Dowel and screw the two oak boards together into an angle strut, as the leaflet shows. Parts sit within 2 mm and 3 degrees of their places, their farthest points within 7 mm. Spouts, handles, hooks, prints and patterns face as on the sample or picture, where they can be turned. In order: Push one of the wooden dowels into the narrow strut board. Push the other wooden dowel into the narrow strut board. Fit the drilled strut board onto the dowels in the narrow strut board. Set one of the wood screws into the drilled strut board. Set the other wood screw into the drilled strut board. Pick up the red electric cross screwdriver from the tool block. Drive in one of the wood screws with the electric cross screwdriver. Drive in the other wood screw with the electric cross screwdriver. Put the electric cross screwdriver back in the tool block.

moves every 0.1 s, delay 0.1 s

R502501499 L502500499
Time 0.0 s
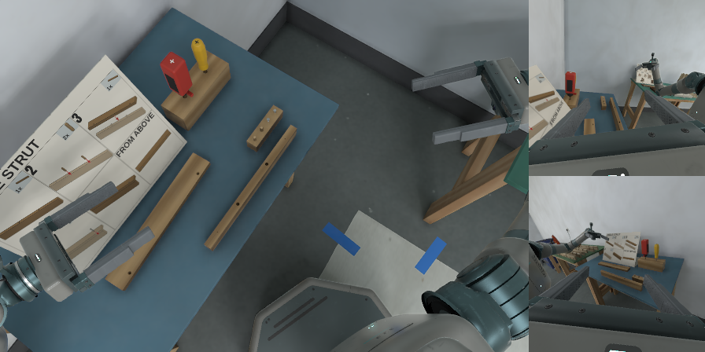C572 R574682347404523486493531595128e665737313 L441683300576516563564464432128e393703177

R502499499 L502499499
R502495500e500490504 L502494500e500496505
R502488500e500483504 L502487500e500489506
R501480500e500476504 L501479500e500482506
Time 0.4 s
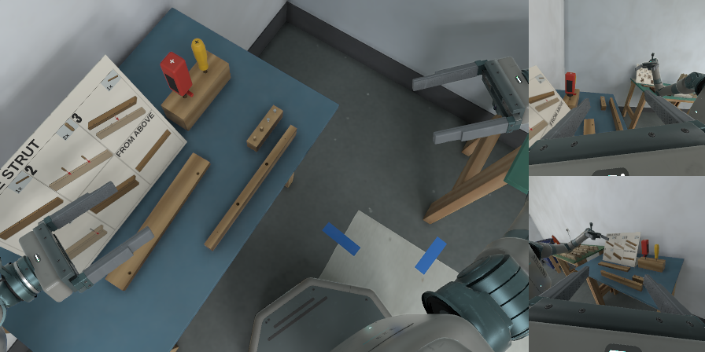C572 R574680347404523486493531595128e665734313 L441681300576516563564464432128e393701177

R501474499e501470505 L501473499e500477506
R502470499e501466507 L501469499e499474506
R502471499e501467506 L502471500e499475506
R502474500e500469505 L502473500e500476506
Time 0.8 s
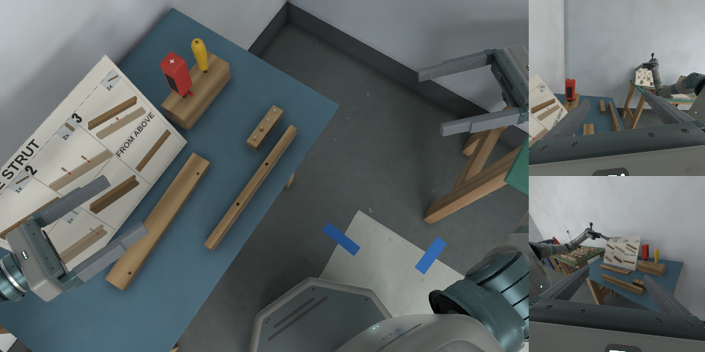C572 R574670347404523486493531595128e665725314 L441671300576516563564464432128e392692177

R502474500e500469504 L502473500e500476506
R502474500e500469504 L502473499e500475505
R502474499e500469504 L502474499e500476505
R502473499e500469505 L502473499e500476506
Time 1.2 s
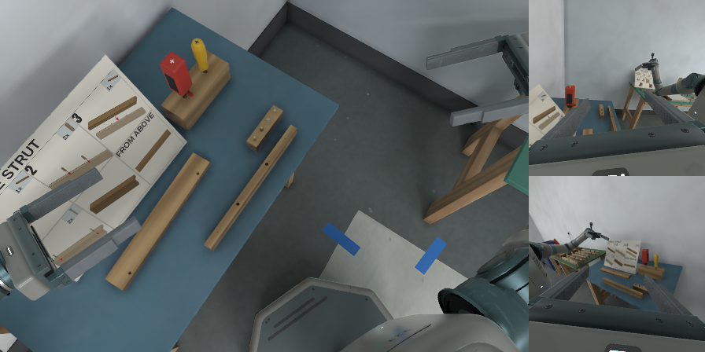C572 R574661347404523486493531595128e665718314 L441663300576516563564464432128e392685177

R502474499e500470504 L502473500e500476506
R502474499e500469504 L502473500e500476506
R502474500e500469504 L502473500e500475506
R502474500e500469504 L502473499e500475506
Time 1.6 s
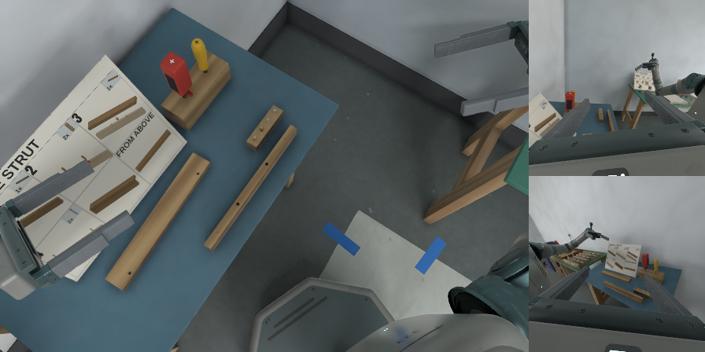C572 R574652347404523486493531595128e665708314 L441653300576516563564464432128e392675177

R502475500e500470504 L502474499e500476505
R502479499e499473502 L501478499e500478505
R502484499e499478501 L501484500e501482504
hold
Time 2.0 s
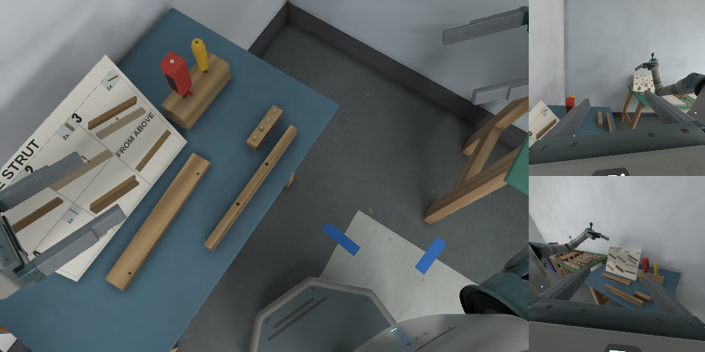C572 R574643347404523486493531595128e665699314 L441644300576516563564464432128e393666177

L502497500
hold
hold
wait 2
L502500499 B500497502
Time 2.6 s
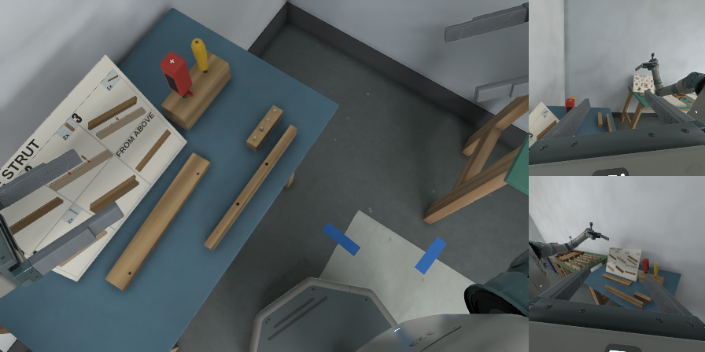C572 R574642347404523486493531595128e665696313 L441643300576516563564464432128e393663177

B501489509
B503476520
B505463530
B505452538
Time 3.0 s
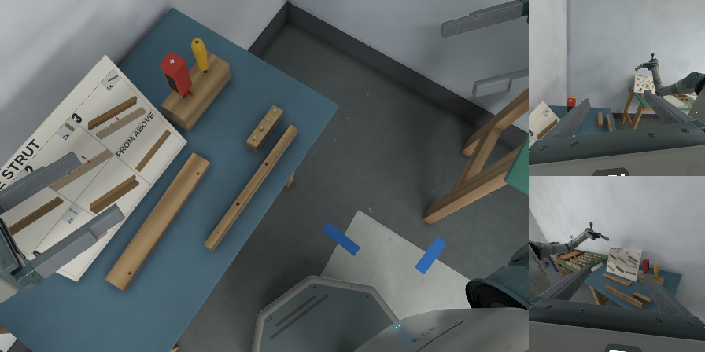C572 R573641351404523482489531594128e666697325 L442643299573516567567464435128e402663175

B506445544
B508440548
B507438551
B506441549
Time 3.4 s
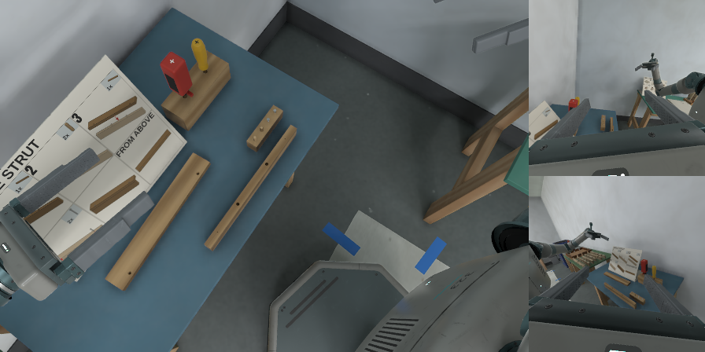C572 R574642370407522471479532592128e668696349 L451642303565516574574464443128e420663172

B506447544
B507455537
B506465528
B504477518
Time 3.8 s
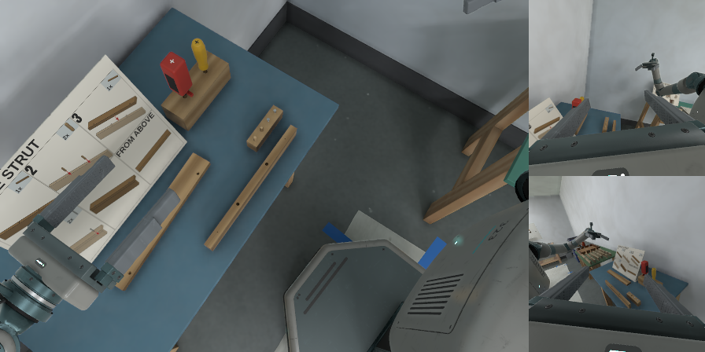C572 R570642385412522458466531589128e666696380 L457643302554516583581464454128e445664171

B502490508
hold
hold
hold
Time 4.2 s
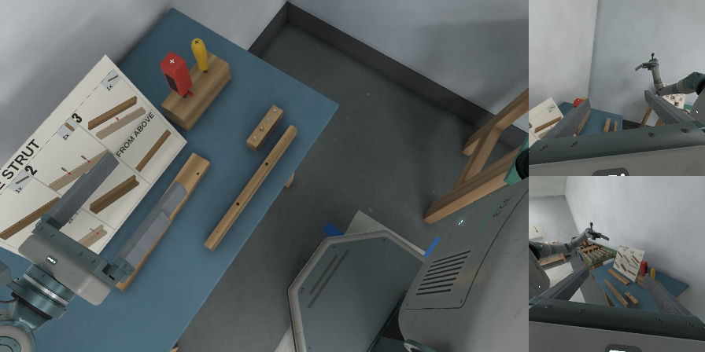C572 R568641390413523455463531587128e664696388 L458643303551516584583464457128e451664171

hold
R502501501
hold
hold
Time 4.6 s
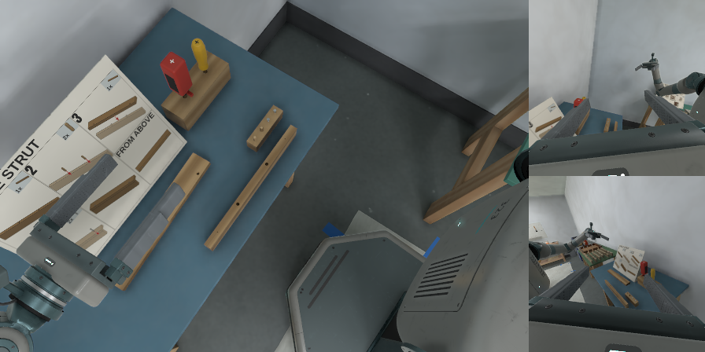C572 R568642390413523455463531587128e664696388 L457643303551516584583464457128e450664172

hold
R498506497501499500460 L503505502500500501460
R494514496502498500460 L506511507499500502460
R487527493504495499460 L511523515499501504460
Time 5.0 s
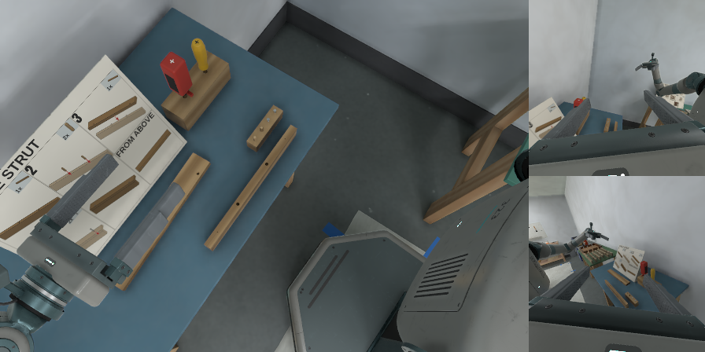C572 R568642390413523455463531588110e664696388 L458643303551516584583464457110e450664172

R481539491506493499462 L515533522498501505460
R475549488508491498500 L519542528497501507460
R472555486509489498500 L521547532497501508486
R471557486509489498500 L523549533497502508500
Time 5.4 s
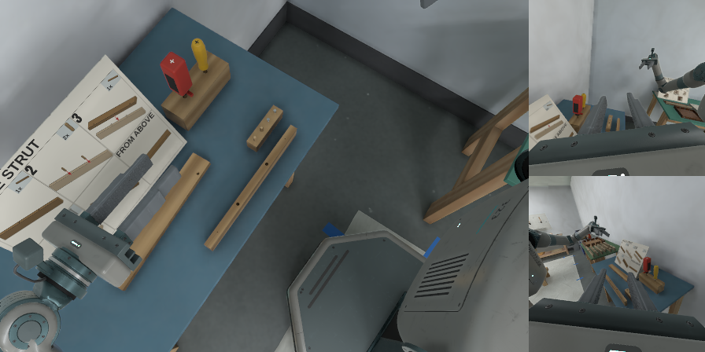C572 R560656387418527449455525586050e660702385 L463655312551522583584469457048e449669179

R471559486509489498500 L523550533497502508500
R471559486509489498500 L523550534497502509500
R471559486509489498500 L523550534497501509500
R472559486510489498500 L523550534496501509500
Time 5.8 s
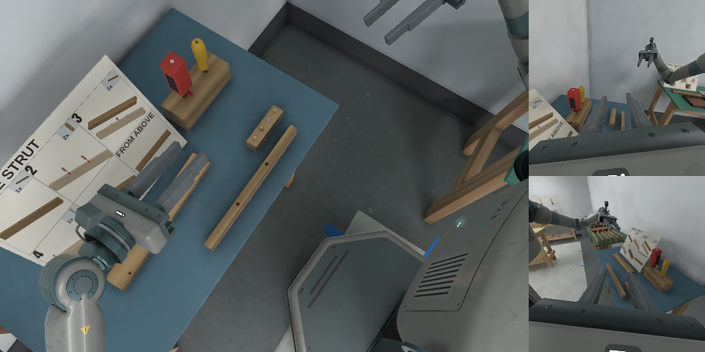C572 R551674382426534442445518582050e655706384 L470670322551529581586475455044e448674186

R472559487510490497500 L523550533496501509500
R471558487510490497500 L523550533497501509500
R471558487509490498500e470514497 L523550534497501508500
R471559486509489498500e468515496 L523550534497501508500
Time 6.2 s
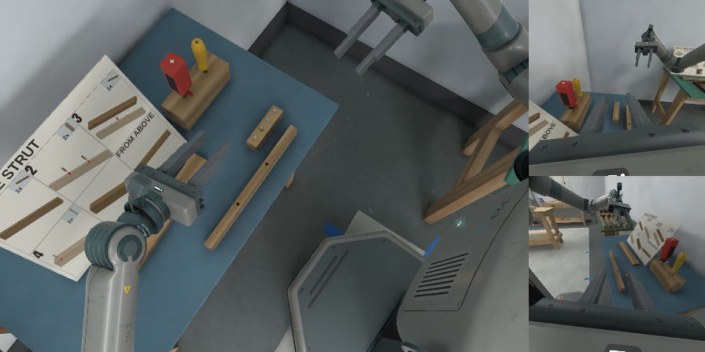C572 R539697377436544437434510574050e644712383 L479690336548538579588483455044e448682201

R471559487510489498500e467514496 L522550534496502509500
R471559487510489498500e468512497 L522550533496502509500
R472558488510490498500e467511496 L522549533496501509500
R473555488509490498500 L522549534497501509500
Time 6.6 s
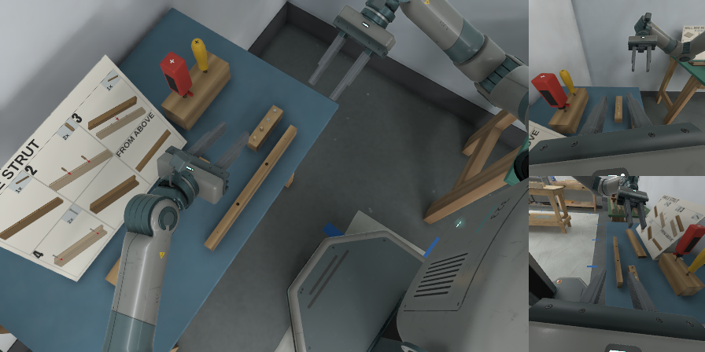C572 R530715373445551434425505566050e636716381 L485705347546545576588489453044e449687212

R476550489508491498500 L522549533497501509500e510515541
R481539492507493498500 L521547532497501508500e511514539
R488527494505496499500 L519542528497501507500
R494514497 L515532521498501506500
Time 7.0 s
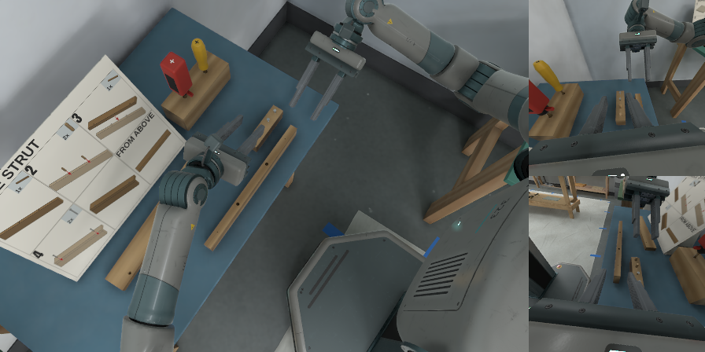C572 R521733370454558433418501557050e626719380 L493722359542553574588496452044e452693225

R498506498 L510522513
R500501499501500500500 L505511507499500502500
R500500499 L502505502
hold
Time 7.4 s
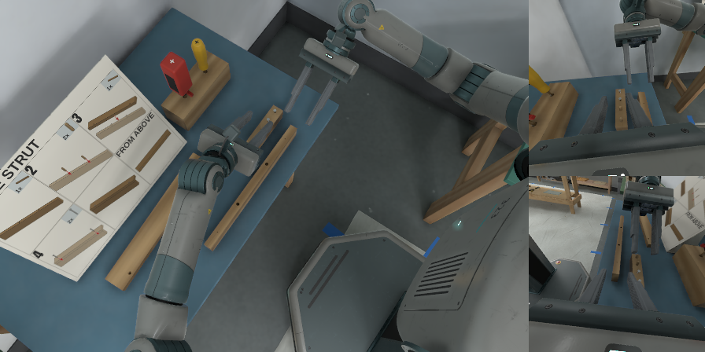C572 R519736369455560434417500556050e624720379 L497731366540556572587500451044e455696233

hold
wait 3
R501501498 L501501498
hold
hold
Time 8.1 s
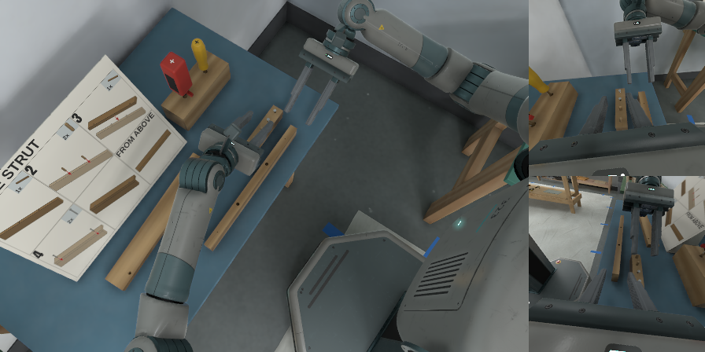C572 R519736369455560434417500556050e624720379 L497732366540557572587500451044e455696233

hold
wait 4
R499504497500500500486 L499502496
R496509493 L497505492
R492518487 L494509487501500501500
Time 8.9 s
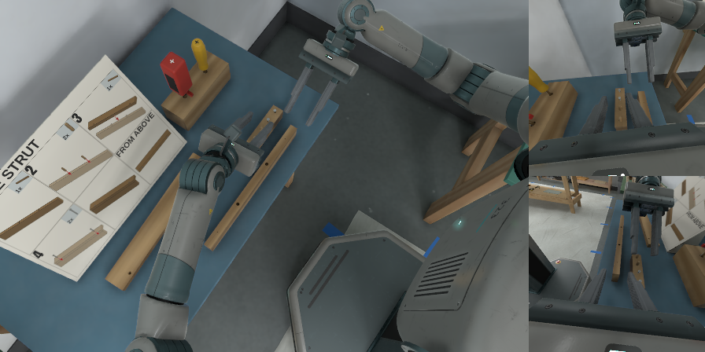C572 R519738368455560434417500556036e624720379 L497732365540557572587500451044e455696232

R490524482 L493513485
R490526482 L494514487
R492523485 L496514491
R495519491 L499513496
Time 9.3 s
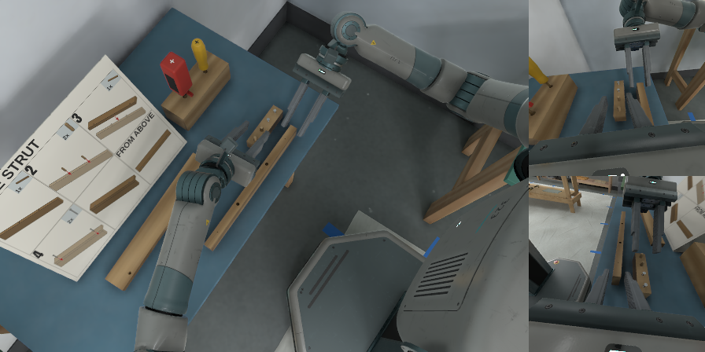C572 R516745363455560434417500556036e622723375 L494736361540556572587501451044e456697228

R498515495e496506493 L500512498
L501508499
hold
hold
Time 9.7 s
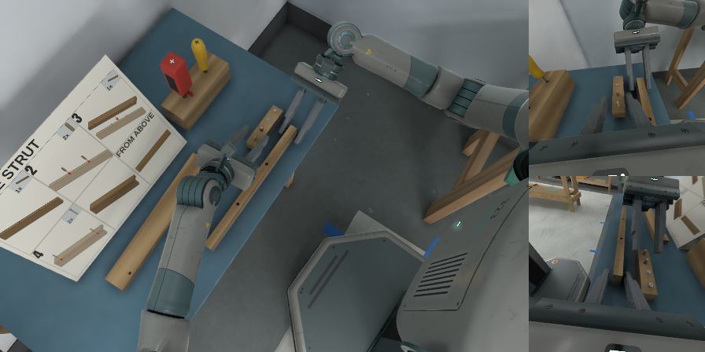C572 R515749362455560434417500556036e622725373 L494740360540556572587501451044e456699227

hold
R500501500500500500464 L500500500500500500460
L500500500500500500460
L500500500500500500460
L501501499500500500489
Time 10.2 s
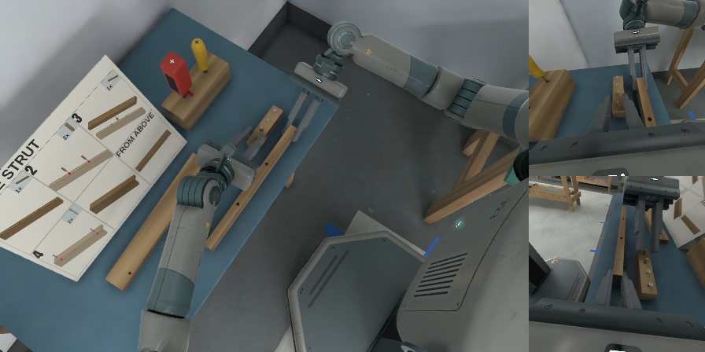C572 R515749362455560434417500556018e621725373 L494740360540556572587501451006e456699227

hold
hold
hold
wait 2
L501494499
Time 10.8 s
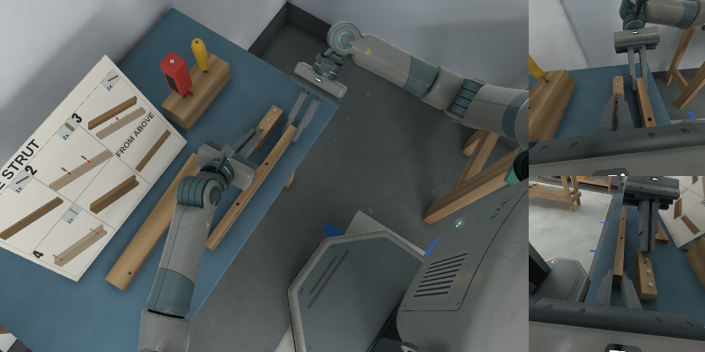C572 R515749362455560434417500556018e621725373 L494740360540556572587501451006e457699227

L501486499
L500475498
L500470493500501500500
L500474479500506500500
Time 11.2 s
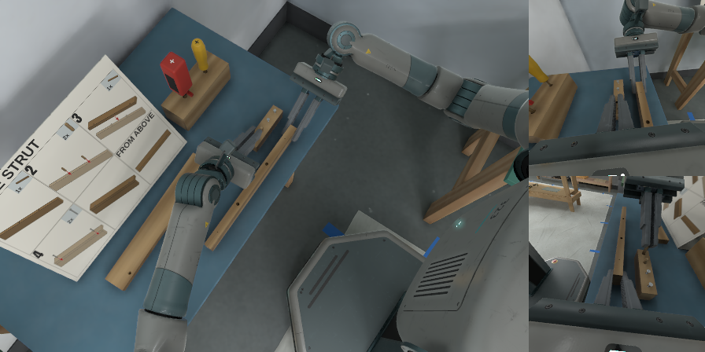C572 R515749362455560434417500556018e621725373 L494734360540557572587501452006e455697227

L500483465500510500500
L500491463500510500500
L500496471500508500500
L501498483500505500500
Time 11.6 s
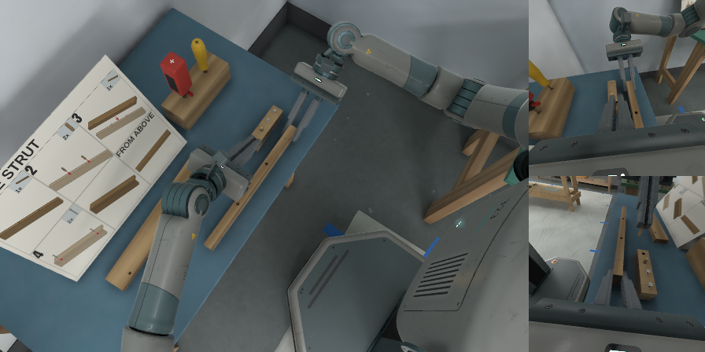C572 R515749362455560434417500556018e621725373 L494728348547557568582501443006e451692218

R501501499
hold
hold
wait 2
L500501500
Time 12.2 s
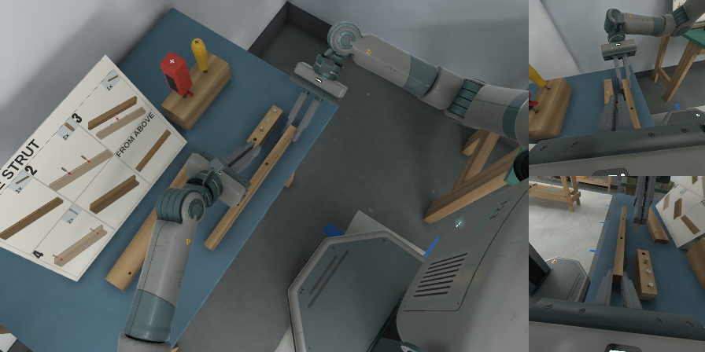C572 R515749362455560434417500556018e622725373 L494728347548557567581501441006e451691217

hold
L501501500
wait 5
L506503497
L512506494
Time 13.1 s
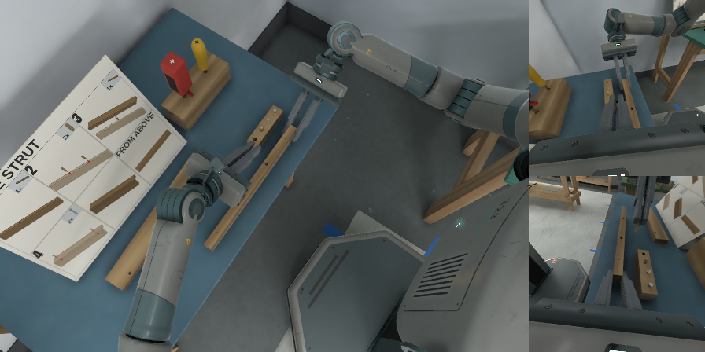C572 R515749362455560434417500556018e622725373 L494728347548557567581501441006e451691217

L519509490500500499500
L522511489
L518512491
L512512494
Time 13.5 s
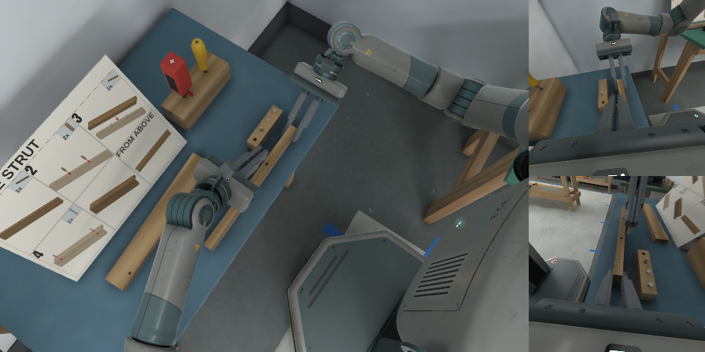C572 R515749362455560434417500556018e622725373 L500731344549556567581500441006e453694215

L505512497e501501501
L502511499e500500502
L501508499e500500502
hold
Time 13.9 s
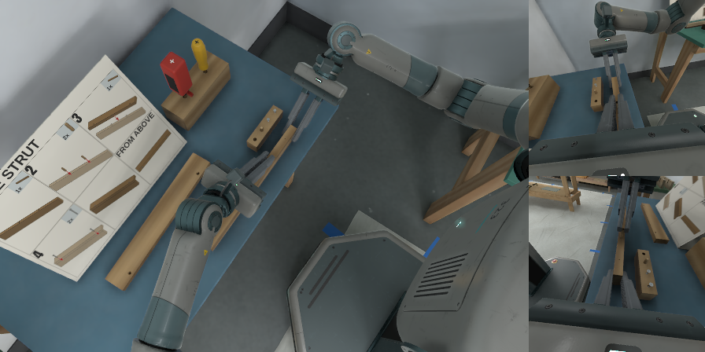C572 R515749362455560434417500556018e622725373 L502735343549556567581500441006e453695214

L501503499499500500500
hold
hold
L501507500
L501511500
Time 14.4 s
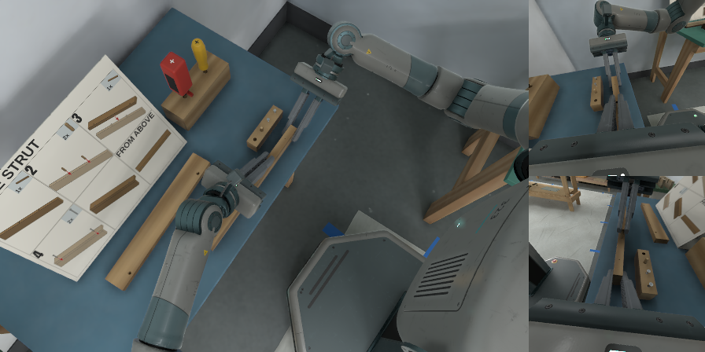C572 R515749362455560434417500556018e622725373 L502735343549556567581500441006e454695214

L501516499
L500518499
L500520499
L500521499
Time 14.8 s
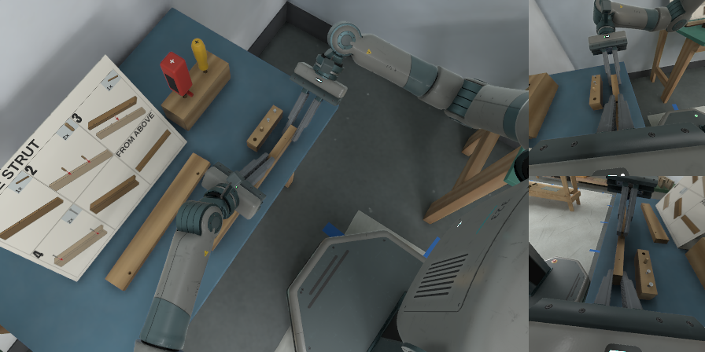C572 R515749362455560434417500556018e621725373 L502738343549555567581500441006e455697214

hold
hold
hold
L500513499
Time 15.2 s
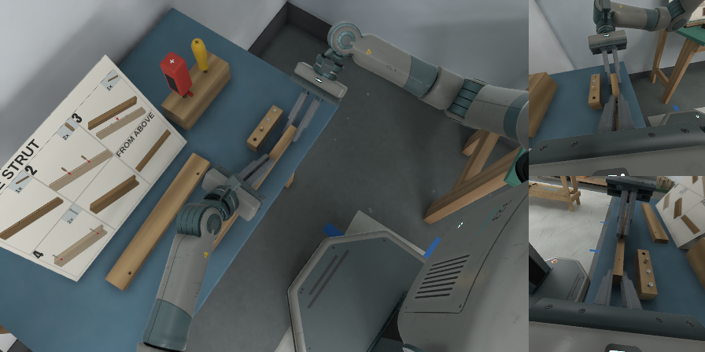C572 R515749362455560434417500556018e621725373 L502739343550554568580500441006e455697214

L500509499
L500505500
L500502500497500502516
L501501500
L501500500499500501500
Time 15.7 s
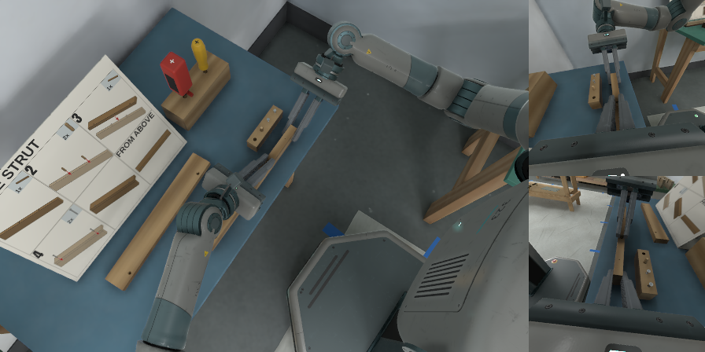C572 R515749362455560434417500556018e621725373 L502739343550556567580500441022e455697214

hold
hold
hold
L500501499
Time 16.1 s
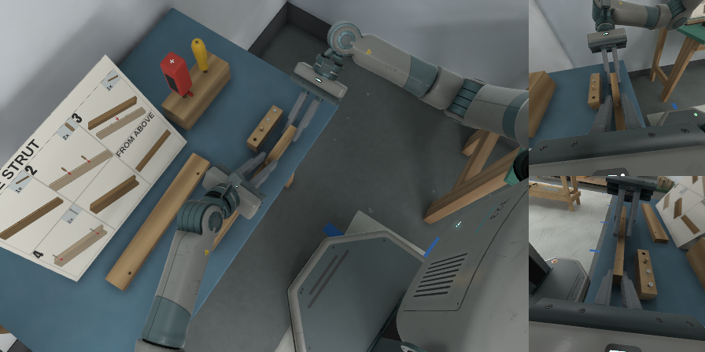C572 R515749362455560434417500556018e622725373 L502739343549557566580500441022e455697214

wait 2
L500496500
L500490501
L500481507500498500500
L500477515500497500500
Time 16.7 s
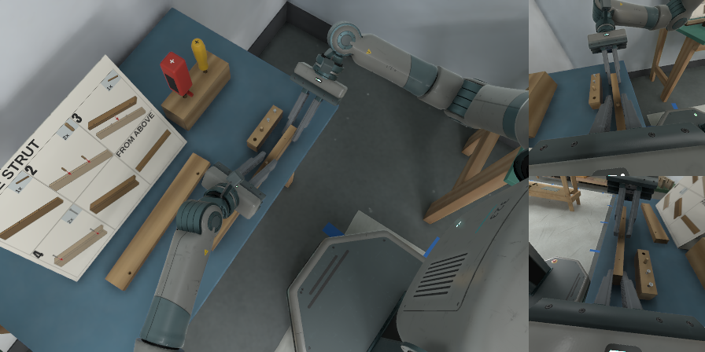C572 R515749362455560434417500556018e622725373 L502737343549557566580500441022e454696215

L499480530500495499500
L496487543500493500522
L494497548500493500500
L493504544500493501500
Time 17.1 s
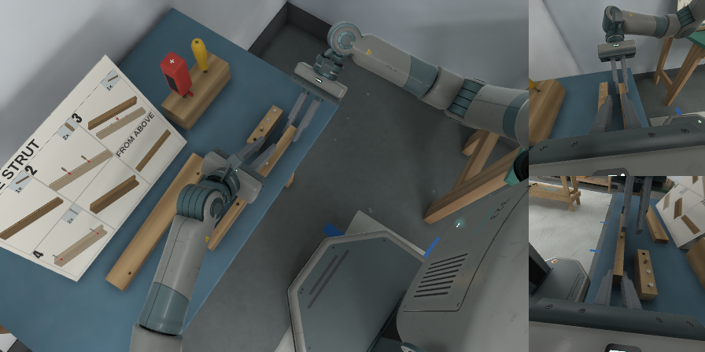C572 R515749362455560434417500556018e622725373 L501730352546556569583499445030e453695222

L494506533500494501500
L496505522
L498503511
L499502504501499500500
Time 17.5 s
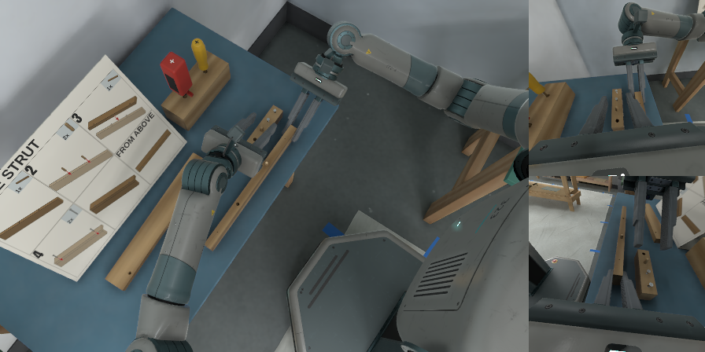C572 R515749362455560434417500556018e622725373 L499732365541557571587500451044e456697233

hold
hold
hold
hold
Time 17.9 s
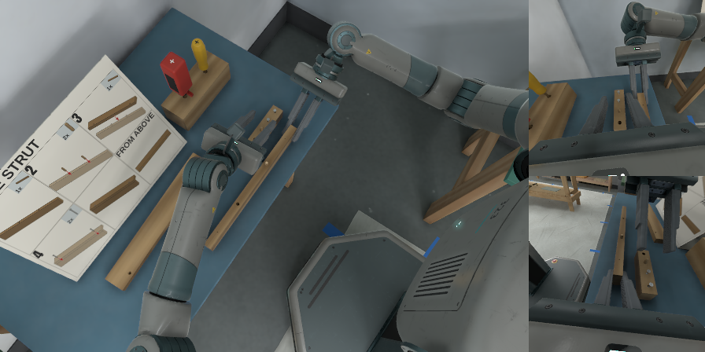C572 R515749362455560434417500556018e622725373 L498732366540556572587500451044e456697234

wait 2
L501506499
L501511499
L501516499
L501517500
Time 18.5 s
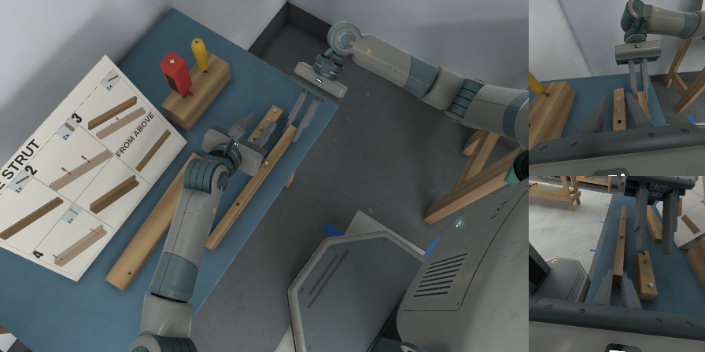C572 R515749362455560434417500556018e622725373 L498735366540556572587500451044e457698234

L501517500
L501514499
L500509499500499501500
hold
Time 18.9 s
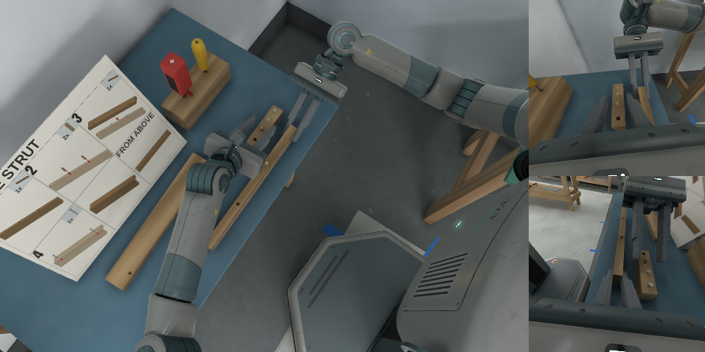C572 R515749362455560434417500556018e622725373 L499739366540556572587500451044e458700234

hold
hold
hold
L501500499500500500460
L501500499500500500460
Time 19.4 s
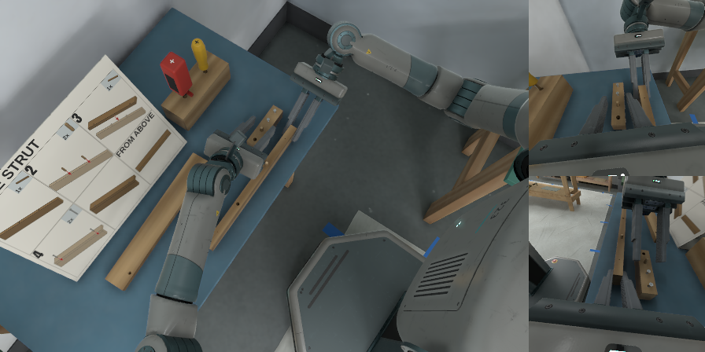C572 R515749362455560434417500556018e622725373 L498740366539557572588500452043e459701233

L501500499500500500471
hold
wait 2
L500495500
L500488500
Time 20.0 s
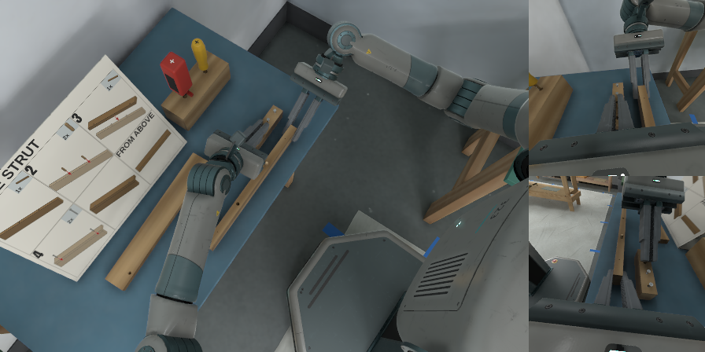C572 R515749362455560434417500556018e622725373 L499740366539557572588500452006e459701233

L500477499e490486502
L499471495500501500500e488483499
L493476481500504500500
L486484466500506499500
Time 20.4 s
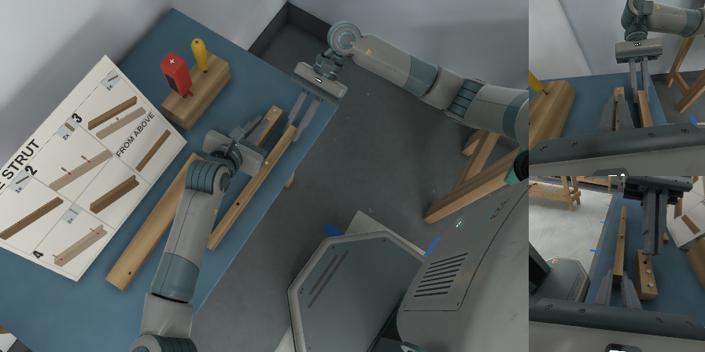C572 R515749362455560434417500556018e622725373 L498733366539557572588501452006e456697233

L480493452500509499500
L476496445500510499500
L475498441500511500500
L475498440500511500500
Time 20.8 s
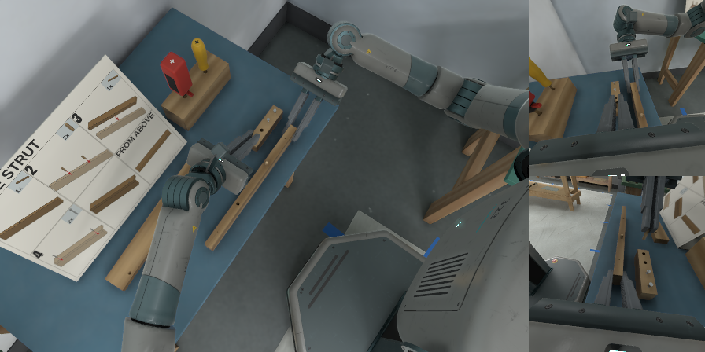C572 R515749362455560434417500556018e622725373 L492729352546557569583500445006e451692221

L477499443500511500500
L479499449500510500500
L484499461500507500500
L489500474500505500500
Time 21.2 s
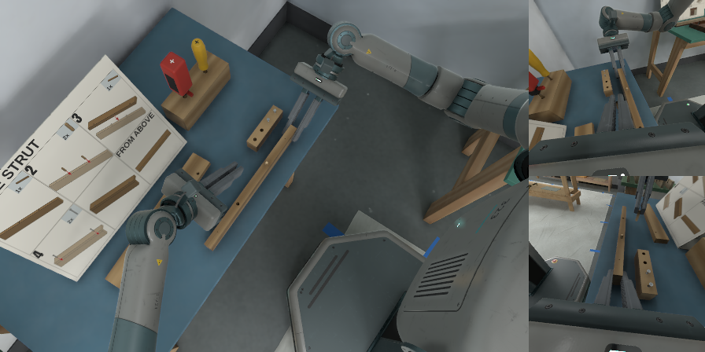C572 R515749362455560434417500556018e622725373 L483728330555557562575500434006e450687202

L495500486
hold
hold
hold
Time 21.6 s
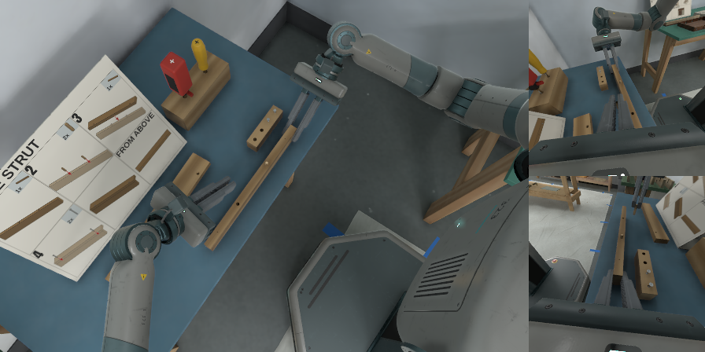C572 R515749362455560434417500556018e622725373 L480728325557557560573500431006e450686200

hold
L501501500
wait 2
L504503495
L508506489
L513509482
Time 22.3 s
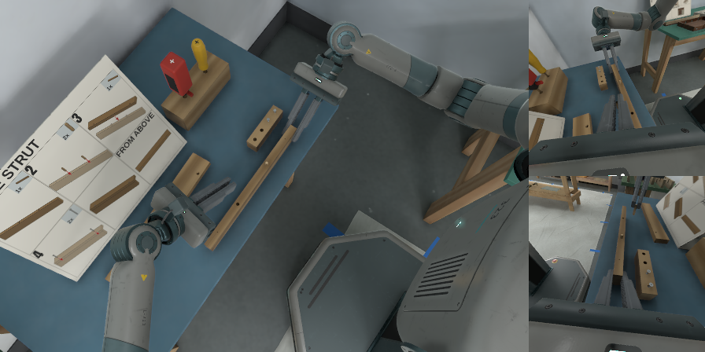C572 R515749362455560434417500556018e622725373 L481728324556557560573500431006e450686200

L515512479
L512513483
L507512490
L503512496
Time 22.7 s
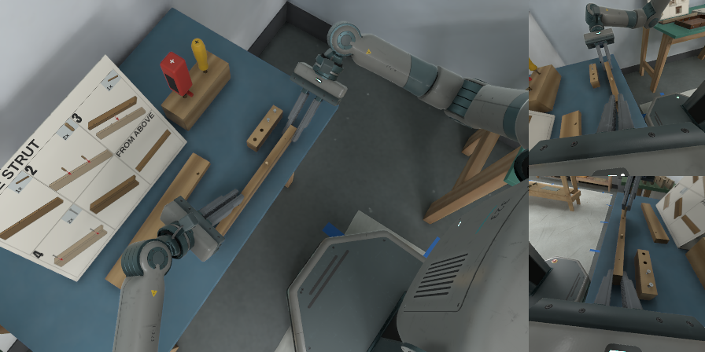C572 R515749362455560434417500556018e622725373 L485732318556557560573500431006e452687193

L501511499
L501508500
hold
L501503500499500500500
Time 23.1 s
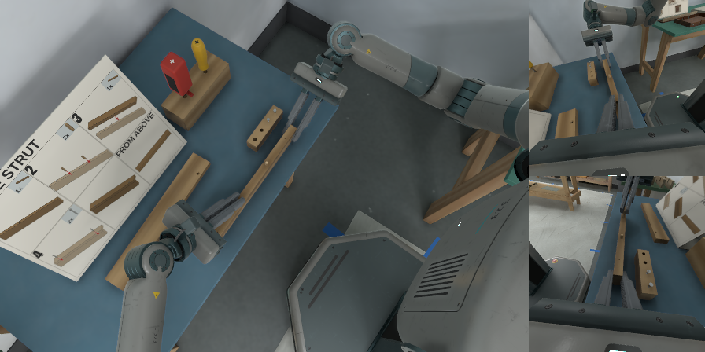C572 R515749362455561434417500556018e622725373 L485735318557556560573501431006e453688193

hold
hold
L501507500
L501511500
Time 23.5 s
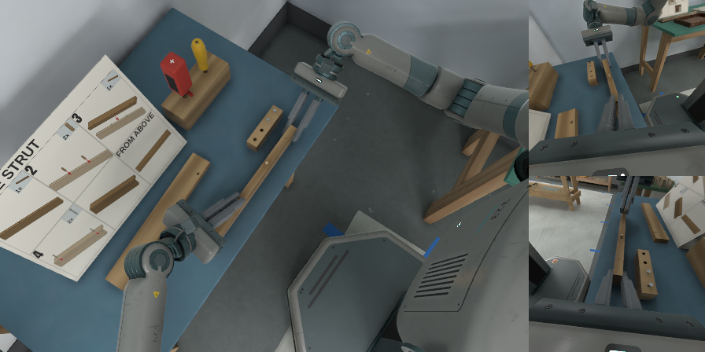C572 R515749362455561434417500556018e621725373 L485735318557557560573500431006e453688193

L501516500
L501518500
L501520500
L501520500
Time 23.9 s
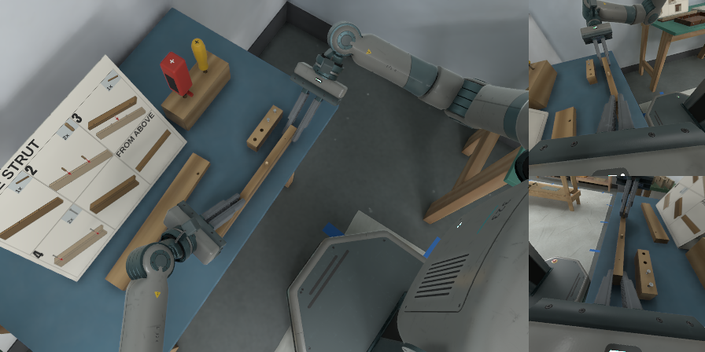C572 R515749362455561434417500556018e621725373 L485738318557556560572500431006e454690193

L501518500
hold
hold
L501513500
